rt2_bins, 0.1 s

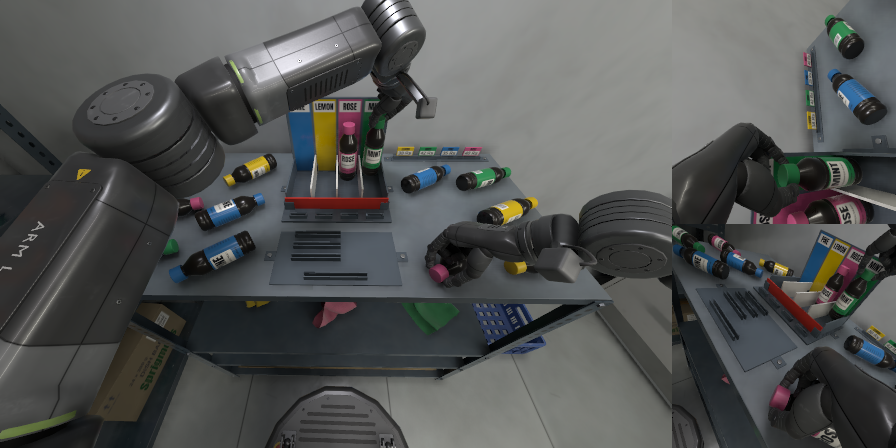R 357 -184 927, -12 24 -96, 83 55 3, 14, tips 15 27 125, 15 69 126, 6 43 74, -10 40 66, -21 39 60. L 661 -85 1071, 44 33 -84, -62 78 -2, 13, tips 15 -28 124, 15 -65 125, 6 -45 62, -10 -43 56, -22 -42 51. Base. Head 2 40. Camera 142 0 1290, 67 2 -74, 3 -100 -1

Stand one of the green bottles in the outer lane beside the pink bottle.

0 128 128 128 128 128 128 255 128 128 128 128 128 128 128 128 128 128 128 128 128 128 128 128 128 126 128 128 128 255 128 128 128 128 128 128 128 128 128 128 128 128 128 128 128 128 128 128 128 128
